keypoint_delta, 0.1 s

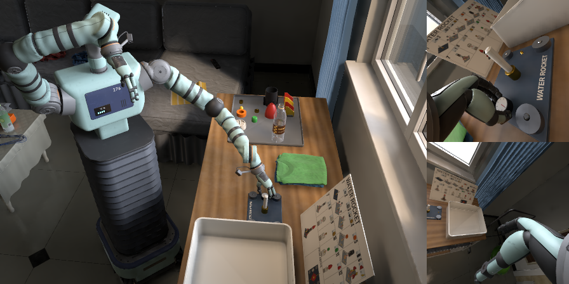R -277 599 988, 0 100 0, 54 0 -84, 81, tips 13 -10 103, 18 89 104, 3 90 105. L 201 1209 1098, 3 100 -2, -74 3 67, 31, tips 14 -18 104, 17 -61 105, 3 -61 105. Base. Camera 1242, -1 63 77, 100 2 0

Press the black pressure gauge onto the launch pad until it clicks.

R500500500499500501499500501 L499482500493499507509499492t499506500i500495500m500496500 B500500500
